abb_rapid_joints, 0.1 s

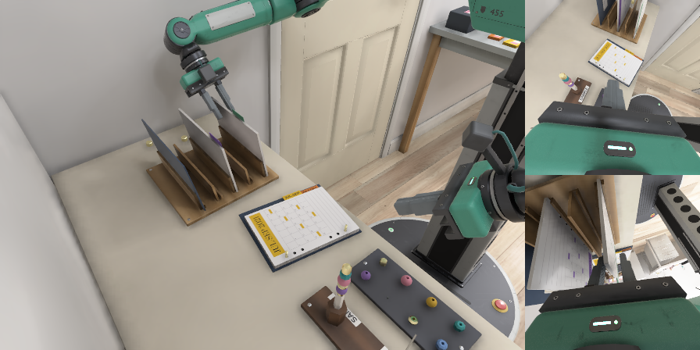R joints 1 54 1 81 94 -97 -90, 439 -507 139, -9 65 -75, -98 6 17, 27. L joints 91 36 -128 120 34 -12 -138, 460 10 220, 14 -73 -67, -98 -18 0, 0. Torso joints 768. Base. Camera 851 152 617, -46 -58 -67, -77 64 -2
T_ROB_R: MoveAbsJ [0.7,54.5,0.6,81.0,94.2,-97.2,-89.7], vmax, fine, tool0;
T_ROB_R: g_MoveTo 27.4;
T_ROB_L: MoveAbsJ [91.4,35.9,-128.0,119.5,33.8,-12.1,-137.6], vmax, fine, tool0;
T_ROB_L: g_MoveTo 0.0;
Set_torso [768.0];
Set_base [0.0,0.0,0.0];

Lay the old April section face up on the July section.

T_ROB_R: MoveAbsJ [0.6,54.5,0.7,81.0,94.3,-97.1,-89.8], vmax, fine, tool0;
T_ROB_R: g_MoveTo 0.1;
T_ROB_L: g_MoveTo 0.3;
Set_base [0.0,0.1,0.0];
